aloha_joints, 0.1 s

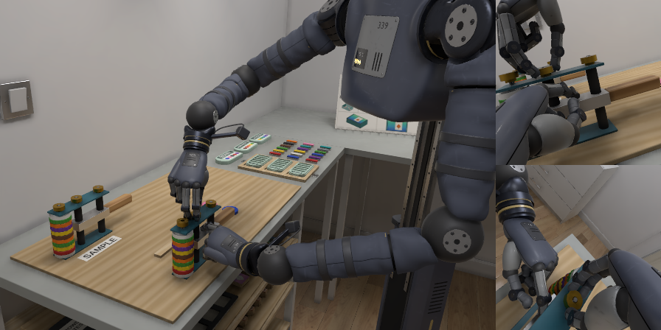R joints 44 41 -70 103 58 -48 -7, 469 -76 991, 0 0 -100, 45 89 0, 17, tips 14 31 124, 24 64 125, 6 63 125, -9 41 58, -21 40 53. L joints 3 12 -34 76 103 -33 -75, 416 -59 893, 3 -69 -73, -64 54 -54, 0, tips 33 -78 94, 29 -110 121, 6 -40 64, -10 -37 59, -22 -38 54. Torso joints 910. Camera 623 767 1423, -29 -89 -35, -96 29 4
[0.054, 0.206, -0.598, 1.320, 1.794, -0.573, -1.303, 0.00, 0.033, -0.078, 0.094, 0.029, -0.110, 0.121, 0.006, -0.040, 0.064, -0.010, -0.037, 0.059, -0.022, -0.038, 0.054, 0.759, 0.707, -1.225, 1.789, 1.020, -0.844, -0.130, 0.18, 0.014, 0.031, 0.124, 0.024, 0.064, 0.125, 0.006, 0.063, 0.125, -0.009, 0.041, 0.058, -0.021, 0.040, 0.053, 0.910]

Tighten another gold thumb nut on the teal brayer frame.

[0.068, 0.212, -0.623, 1.296, 1.761, -0.555, -1.264, 0.00, 0.033, -0.078, 0.094, 0.023, -0.084, 0.126, 0.006, -0.040, 0.064, -0.010, -0.037, 0.059, -0.022, -0.037, 0.055, 0.580, 0.650, -1.066, 1.887, 0.592, -0.999, 0.368, 0.03, 0.017, 0.044, 0.120, 0.023, 0.057, 0.123, 0.006, 0.057, 0.123, -0.010, 0.041, 0.057, -0.021, 0.040, 0.052, 0.910]
